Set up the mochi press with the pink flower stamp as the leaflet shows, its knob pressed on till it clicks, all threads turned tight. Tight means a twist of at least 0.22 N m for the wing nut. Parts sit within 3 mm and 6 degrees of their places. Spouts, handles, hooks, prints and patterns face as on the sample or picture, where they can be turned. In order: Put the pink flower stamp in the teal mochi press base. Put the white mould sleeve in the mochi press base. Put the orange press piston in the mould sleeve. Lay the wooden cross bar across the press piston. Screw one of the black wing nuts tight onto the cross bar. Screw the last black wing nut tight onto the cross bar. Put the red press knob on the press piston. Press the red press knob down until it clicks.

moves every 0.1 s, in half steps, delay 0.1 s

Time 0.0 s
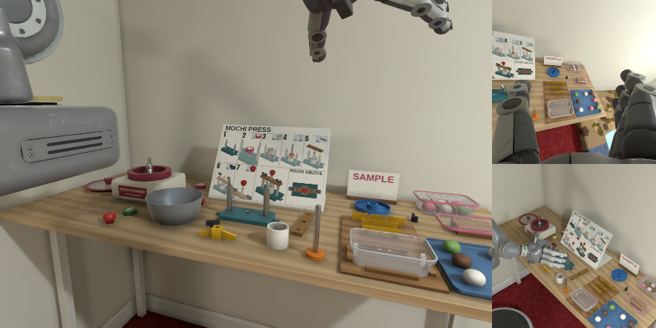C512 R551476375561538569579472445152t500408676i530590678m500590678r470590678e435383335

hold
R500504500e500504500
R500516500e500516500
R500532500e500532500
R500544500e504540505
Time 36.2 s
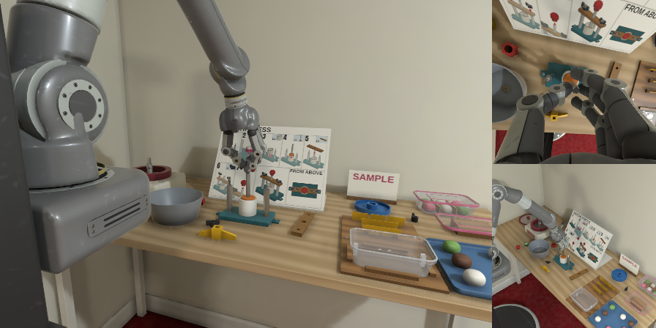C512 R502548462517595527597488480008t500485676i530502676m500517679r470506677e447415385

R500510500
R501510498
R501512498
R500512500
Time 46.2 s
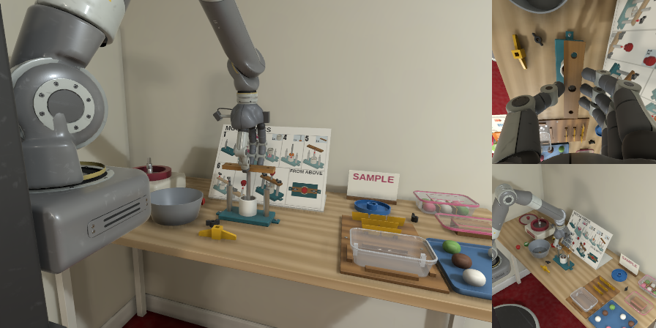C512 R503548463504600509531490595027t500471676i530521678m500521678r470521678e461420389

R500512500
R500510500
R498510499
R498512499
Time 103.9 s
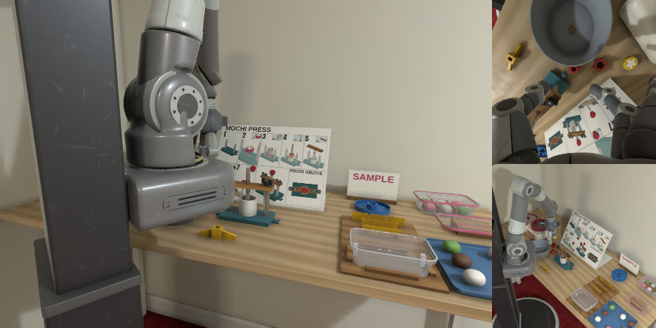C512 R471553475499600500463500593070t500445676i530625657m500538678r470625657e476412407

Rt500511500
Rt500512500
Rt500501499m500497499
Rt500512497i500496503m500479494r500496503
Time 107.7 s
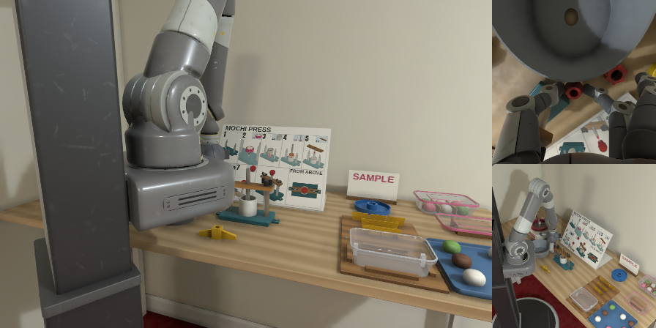C512 R473578475500600500463500593030t500472675i530609668m500525677r470607670e486422429

R503418499503508506500i500492504r500494503
R501424498505510507500i500491504r500494503
R500436500506510510500
R500456500504510509500i500495503r500496502
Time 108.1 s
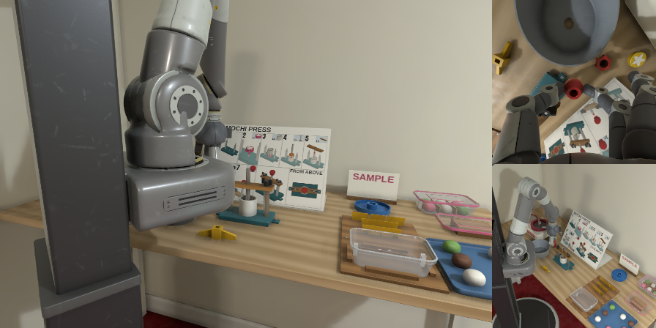C512 R473560475497600504468496595030t500472675i530599674m500525677r470600674e481414411

R502474501503508506500
R502488501
R500496500501502503500
Rr500498501
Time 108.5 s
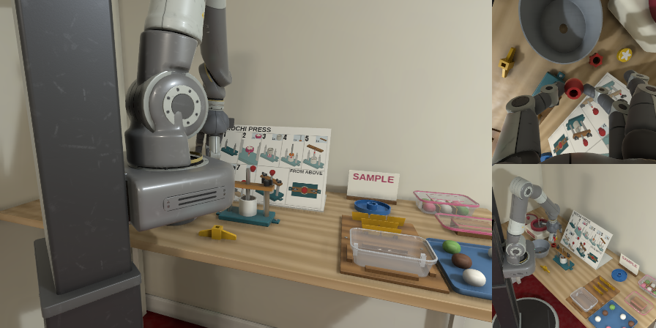C512 R473553475493599507473492596030t500472675i530595676m500525677r470597676e477412404

hold
B498500499
B491500490
R500500500 B478500475
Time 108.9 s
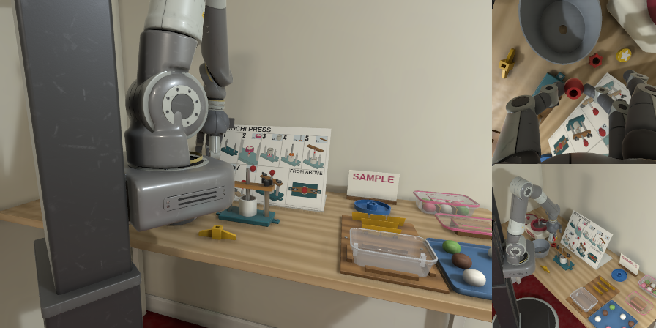C512 R473553475492599507474491596030t500472675i530594677m500525677r470595676e477412404

B464501459
R498498496 B453502446
B446503437
R501500498 B442504433
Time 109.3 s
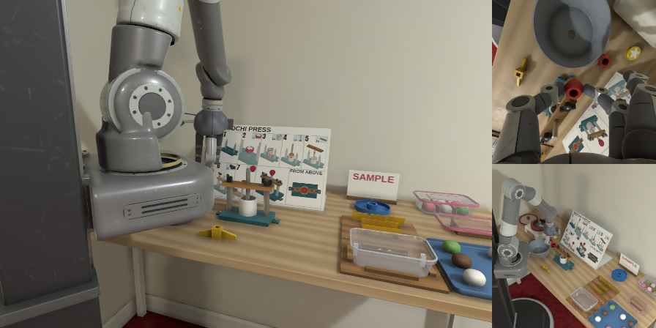C512 R473553464492599508485491598030t500472675i530594677m500525677r470595676e469412393

B442504434
B446503440
B454502449
B465502460
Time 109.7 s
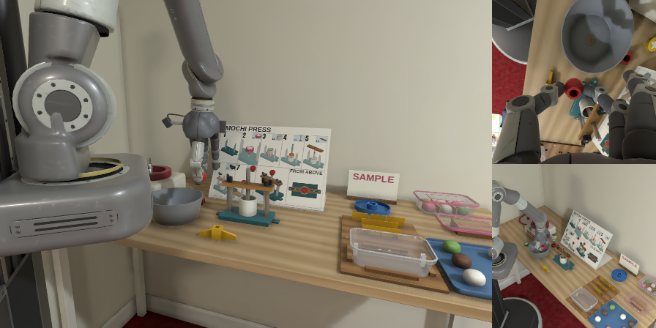C512 R469553444494599509505491599030t500472675i530594677m500525677r470595676e450412376

B478501474
hold
R501500503
hold
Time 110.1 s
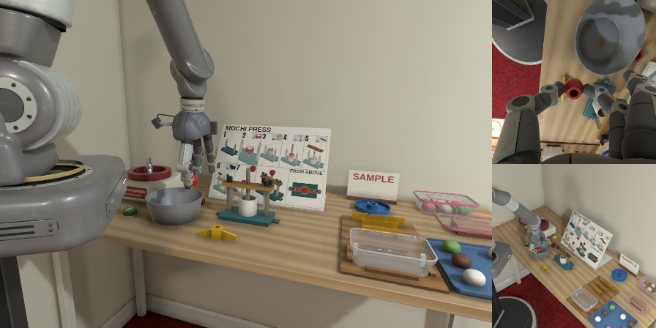C512 R466553437495599510513491599030t500472675i530594677m500525677r470595676e441412370

hold
R498500499
hold
hold
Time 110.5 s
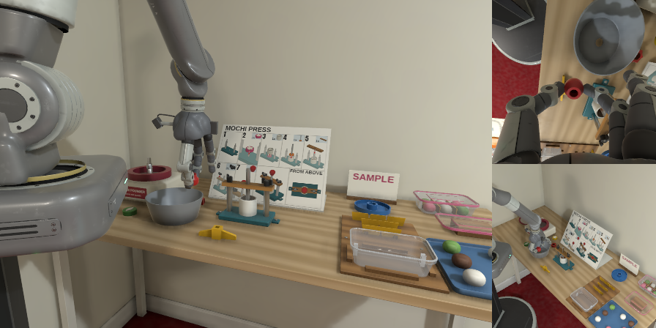C512 R466553437495599510513491599030t500472675i530594677m500525677r470595676e442412370

hold
R501500498
R507504495502502504500
R514508492508504507500
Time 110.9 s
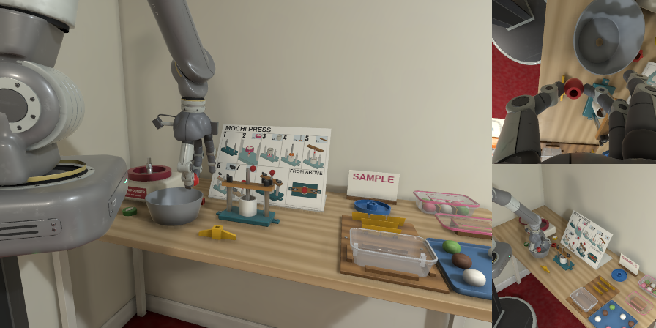C512 R466553437495599509513491599030t500472675i530594677m500525677r470595676e442412370

R528514484514508513500
R541518478518512517500
R553524473523514520500e564516473
R559528470525516524500e587526463
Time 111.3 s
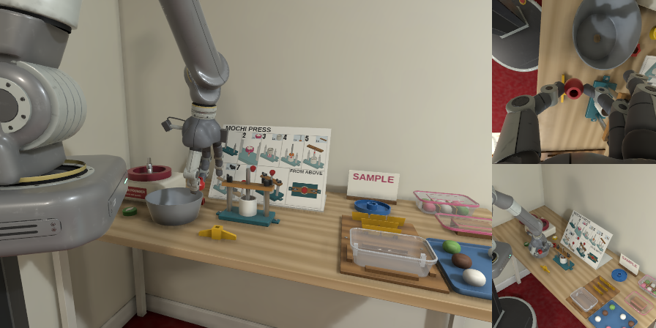C512 R472556434487597519520484597030t500472675i530594677m500525677r470595676e449413367

R561532471526516527500e606540449
R563532472525514528500e614554435
R563532472522514529500e612566427
R563532474522514529500
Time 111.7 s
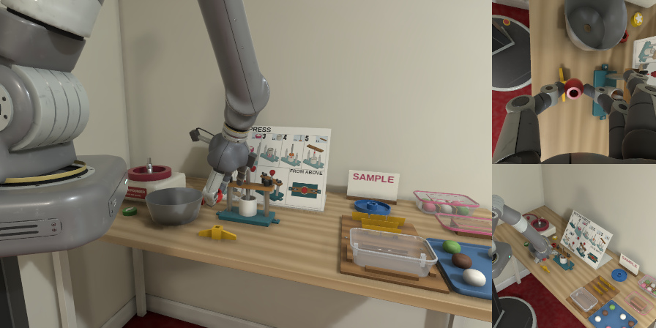C512 R485563429471587539536472589030t500472675i530594677m500525677r470595676e471421356

R562532476521514531500
R563532479520514533500
R563534479520514533500
R563534479520512533500
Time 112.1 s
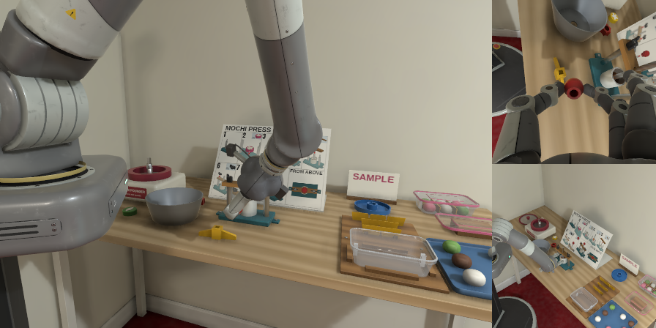C512 R498569424457571556552468579030t500472675i530594677m500525677r470595676e492440340

R563538479519510532500
R561542482518510533500
R551544484515508530500
R540544486512506523500
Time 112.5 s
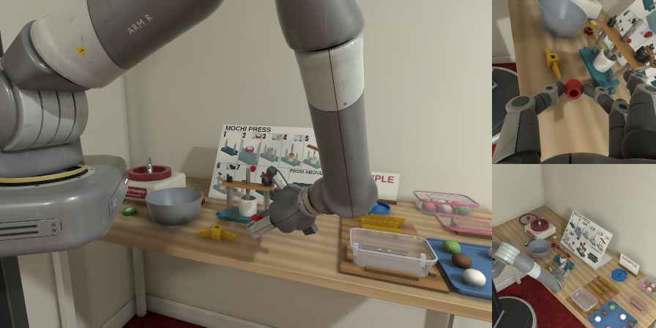C512 R512577420447549569566473570030t500472675i530594677m500525677r470595676e507464330

R527536493508504514500
R515526497505502507500
R505512499
hold
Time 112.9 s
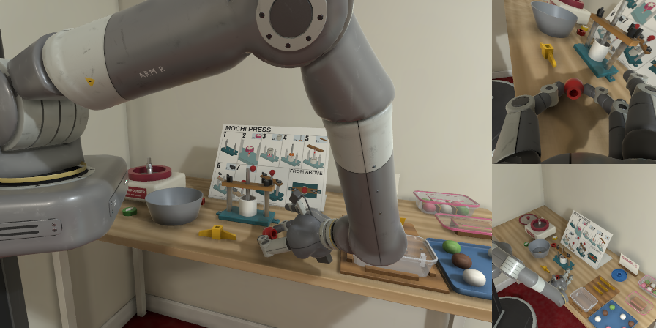C512 R519585418443536574571477566030t500472675i530594677m500525677r470595676e513481328

hold
hold
hold
R500502500
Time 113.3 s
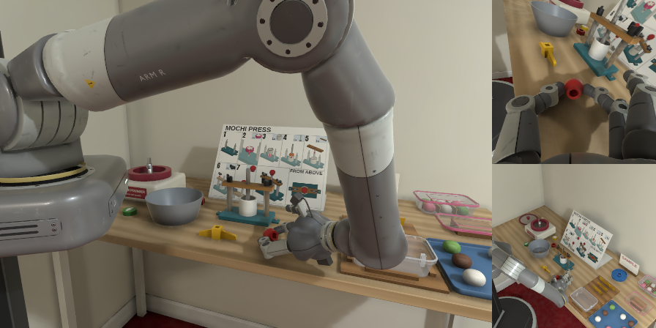C512 R519585417443536574571477566030t500472675i530594677m500525677r470595676e513481328

R500508500499500502500
R500512500
R500508500
hold
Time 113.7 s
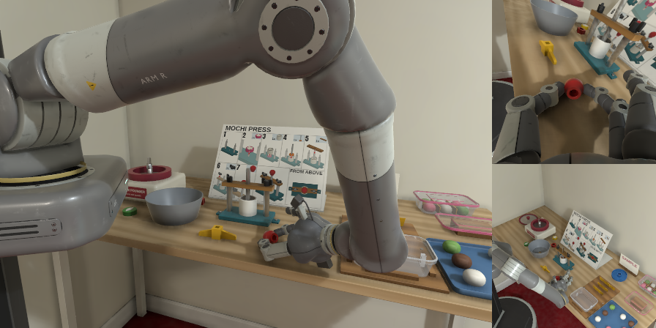C512 R519587417443536574571478566030t500472675i530594677m500525677r470595676e513483328

hold
Rt500509497m500487496
Rt500503499m500495499
Rt500499500m500501500
Rt500498500m500502500
Rt500497500m500503500
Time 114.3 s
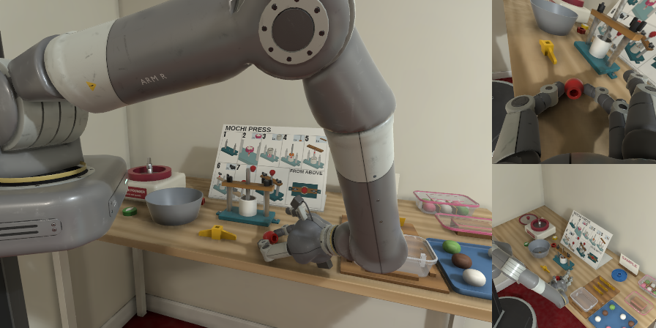C512 R519587417443536574571478566032t500471675i530594677m500526678r470595676e513483328

Rt500495500m500503500
Rt500492500i500515492m500506500r500514492
Rt500491500i500520489r500517491
R500500500t500492501i500520488r500519489
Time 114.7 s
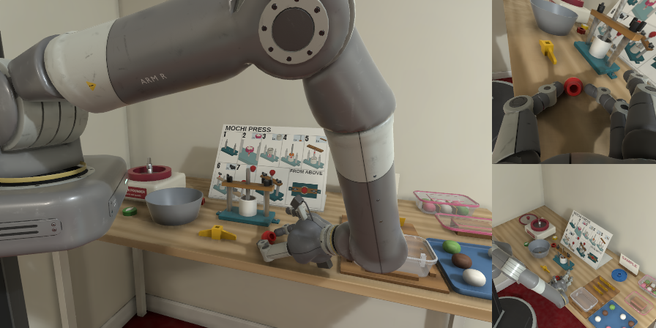C512 R519587417443536574571478566039t500468675i530596676m500530678r470597676e513483328

Rt500492501i500516489m500502500r500515489
Ri500512490r500508494
Rt500494501i500509493r500505496
Rr500505495
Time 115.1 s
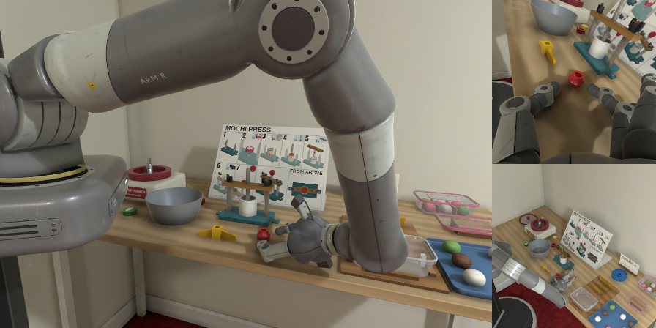C512 R519587418443536574572478566048t500463675i530619662m500534678r470616665e513483329

Ri500503498r500505496
Rt500496501r500505496
R498502499498500499500r500505496
R499500502493500496500r500505496
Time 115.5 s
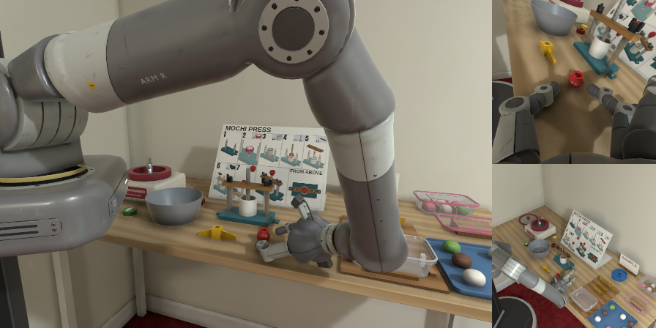C512 R519587418443536574572478566049t500462675i530624657m500534678r470620661e513483329

R497496505487498495500t500497501
R497490510476498493500
R496486514471498490500t500500501
R495486516473496491500t500503500
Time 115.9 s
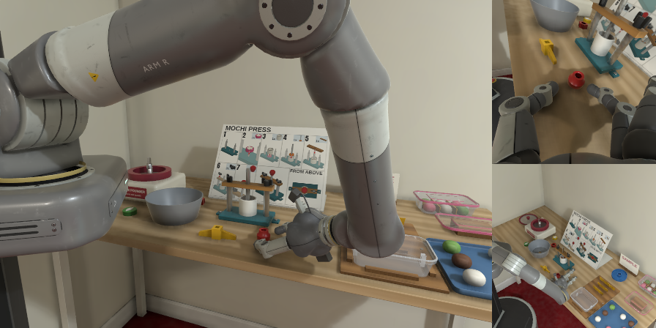C512 R519586418444545569571483569051t500460676i530624657m500534678r470624658e512475333

R496490514476496493500
R495500513484498495500t500503499
R491508511
R489512510
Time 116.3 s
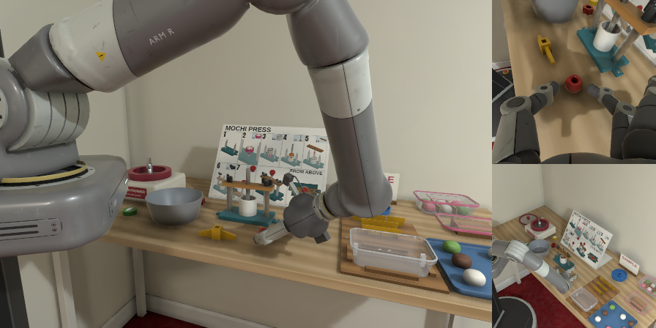C512 R518585422445560559568492572049t500462676i530625657m500534678r470624657e510464343

R489510510
R492508509
R494508506
hold
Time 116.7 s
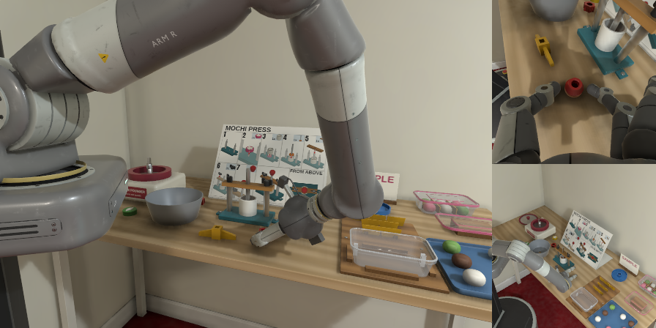C512 R516587424445560558568492573048t500463676i530625657m500534678r470624657e511465344

hold
hold
R501502498t500507500m500492500
R502500497t500511500m500488500
Rt500511500
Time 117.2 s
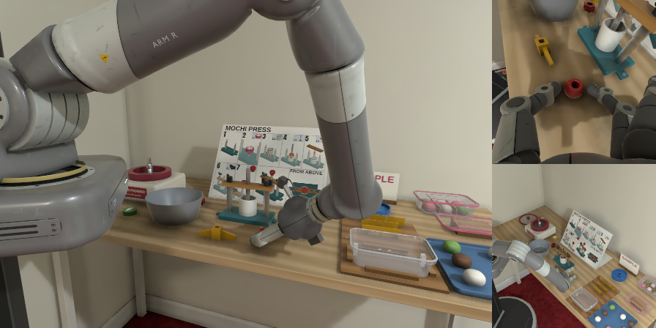C512 R515587424445560558568492573046t500464675i530625657m500533678r470624657e511466345

Rt500502500m500497500
Rt500503499i500497502m500494498r500497503
Rt500506497i500493506m500487495r500493506
Rt500508497i500493506m500486495r500493506
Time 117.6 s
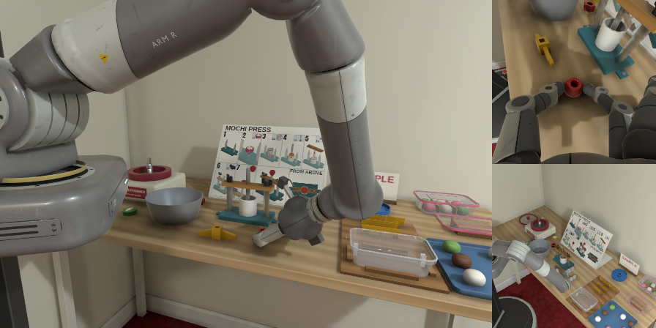C512 R516587423445560559568492573033t500470676i530624658m500526678r470624658e511465344

Rt500510497i500492506m500486495r500492506
Ri500492506r500492506
Rt500509498i500492506m500486496r500492506
R500494500498500499500i500492505r500492505
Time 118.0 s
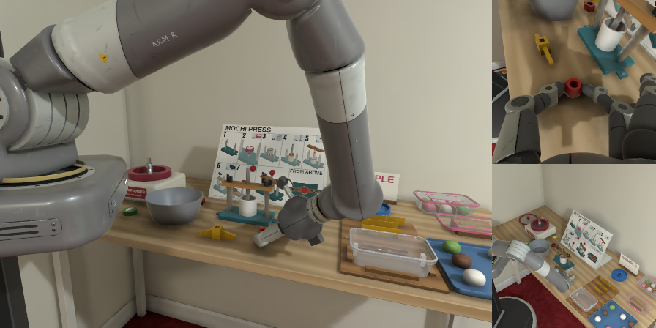C512 R516587423445560559568492573030t500471675i530614665m500525677r470615665e511465344

R500488500495500497500i500492505r500492505
R500478500492500493500i500492505r500492505
R501472498488502488500i500492505r500492505
R501470498482502483500t500508498i500493504m500489496r500492504
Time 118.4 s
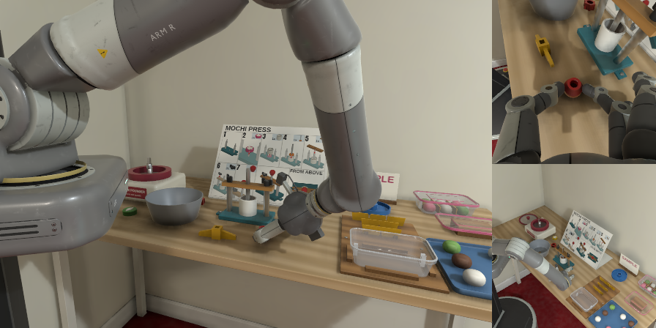C512 R516585423447563557568492573030t500471675i530605671m500525678r470607671e509461346

R503470499478502478500t500507498i500496502m500490497r500495503
R502478501476502474500m500489497r500497501
R501486498474504473500t500509498i500498500m500487496r500497501
R502490497474504473500i500498501m500486496r500498501
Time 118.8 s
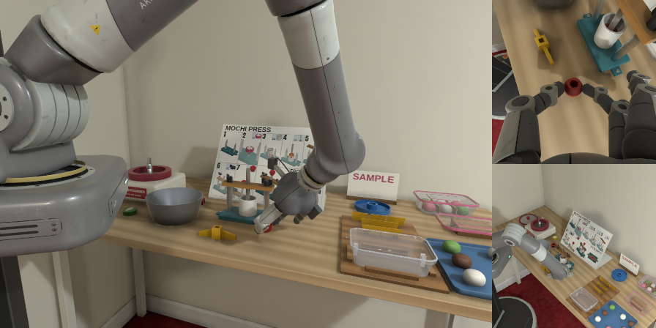C512 R517579423460579547568492573030t500471675i530599675m500525678r470600675e499445353

R501492498474504473500i500497501r500497501
R501494498472504472500i500497501r500497501
R501496498472504472500
R500496500474504473500
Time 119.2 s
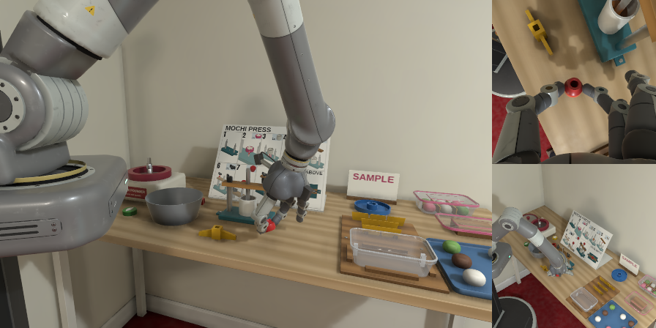C512 R517578422479593530570492571030t500472676i530596676m500525678r470596676e487433366

R501496498474504473500
R501498498474504473500e444478565
R502500501475504472500e448484562
R501500498475502472500e450490566
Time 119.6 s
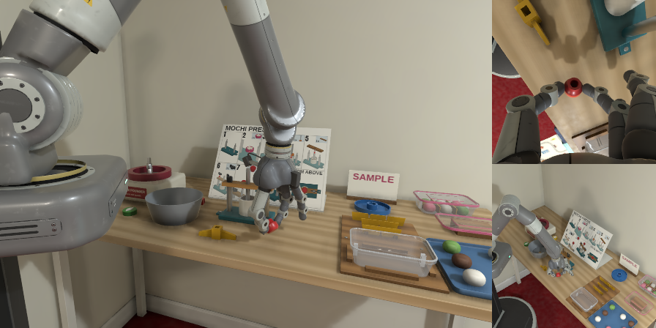C512 R518577421499599512571492570030t500472676i530594676m500525678r470594676e475427380

R501500498476502474500
R501502498477504475500e451502569
R500502500477504475500
R501504498477504475500e453514570
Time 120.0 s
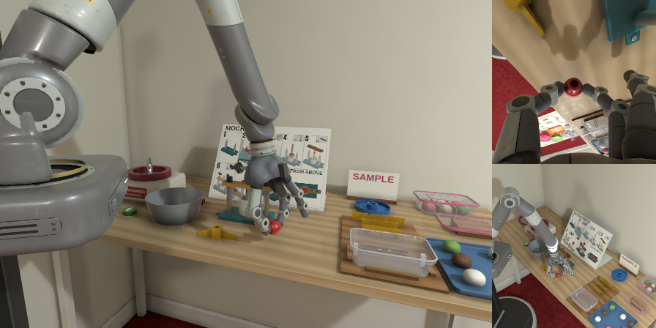C512 R519577421519598496571490570030t500472676i530594676m500525678r470594676e464425393

R501504498476504474500e454520571
R502504497475504472500e450526577
R502506497474504469500
R504508498474504469500
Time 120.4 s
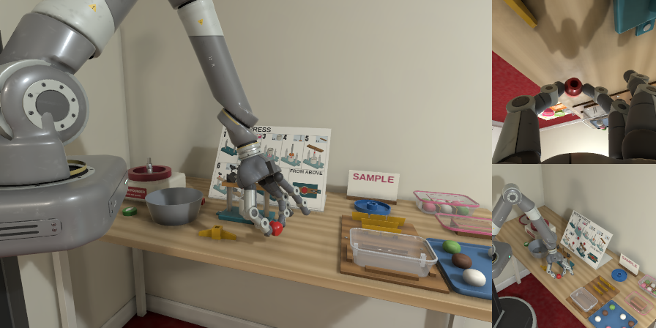C512 R520578420536591479571488570030t500472676i530594676m500525678r470594676e454429408

R504508498474502469500
R504510498474502469500
R504512498475504467500
R504518498476504470500
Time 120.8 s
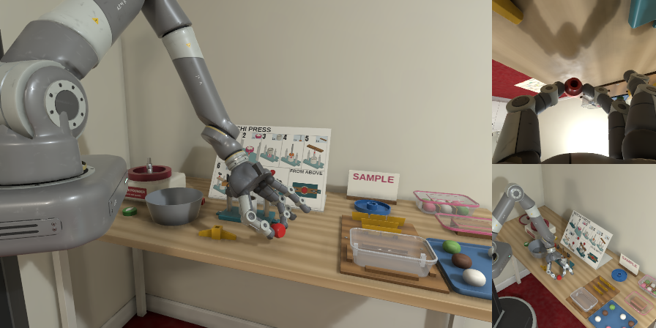C512 R520579419554575463569484570030t500472676i530595676m500525678r470594676e440440426

R502522497478502474500
R502520497484500479500
R502516497489500487500
R502512497493500492500t500507498m500489497
